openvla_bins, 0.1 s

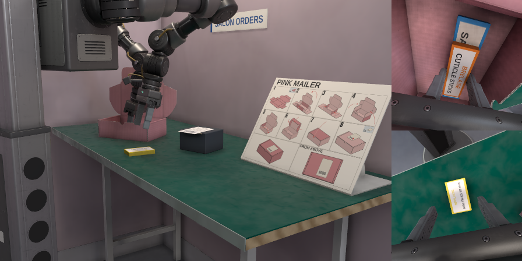R -187 -24 1392, -24 97 6, -45 -16 88, 78. L -269 -9 1684, -25 93 28, -40 17 -90, 39. Base. Camera 338, 0 -98 -18

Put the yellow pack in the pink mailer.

127 135 129 128 128 127 181 128 128 128 128 128 128 85 128 128 128
